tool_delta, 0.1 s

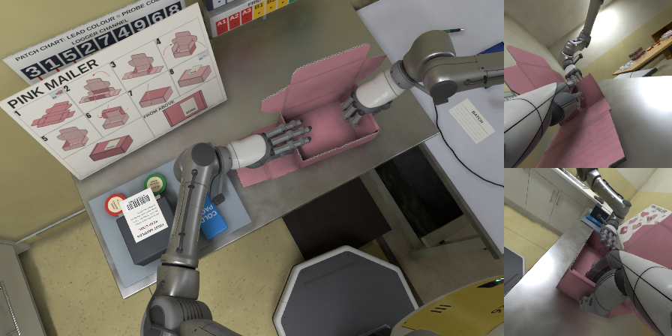R 278 942 404, -1 100 -1, -94 -1 -35, 21, tips 16 34 133, 24 70 135, 7 71 134, -12 70 131. L 63 989 316, 52 83 20, -77 56 -32, 40, tips 30 -105 101, 29 -156 104, 5 -166 110, -19 -156 105. Base. Camera 975, 0 96 28, 100 0 0

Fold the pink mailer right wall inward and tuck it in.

R500497507493501499485t500514496i499493498m500496499r500497500 L500502502499500499499t500500500i500503504m500500500r499501501 B500500500
